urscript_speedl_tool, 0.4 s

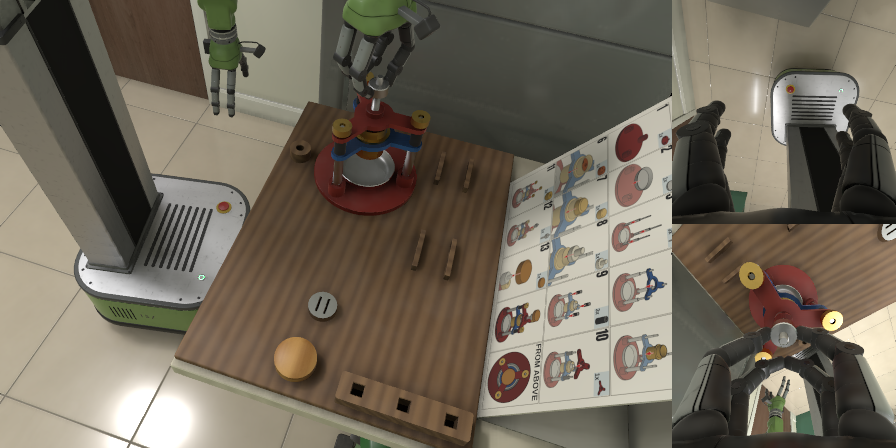R 76 460 588, 0 100 0, -75 0 -66, 22, tips 18 -19 146, 18 19 146, -18 5 141, -18 -5 141. L -209 831 987, 0 100 0, -12 0 -99, 126, tips 18 74 147, 18 -74 147, -18 -74 147, -18 74 147. Base. Camera 1526, 5 81 58, 100 -6 0

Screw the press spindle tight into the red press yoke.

speedl(in_tool([0.018, -0.033, 0.000, 0.01, 0.01, 2.26]), a=5) # right
rq_move(239) # right
set_thumb([-0.001, -0.012, 0.008]) # right
set_index([0.000, 0.022, 0.014]) # right
set_middle([0.000, 0.019, 0.010]) # right
set_ring([0.000, -0.021, 0.010]) # right
speedl(in_tool([0.000, 0.000, 0.000, 0.00, 0.00, 0.00]), a=5) # left
rq_move(0) # left
set_thumb([0.000, 0.000, 0.000]) # left
set_index([0.000, 0.000, 0.000]) # left
set_middle([0.000, 0.000, 0.000]) # left
set_ring([0.000, 0.000, 0.000]) # left
set_base([0.000, 0.000, 0.000])
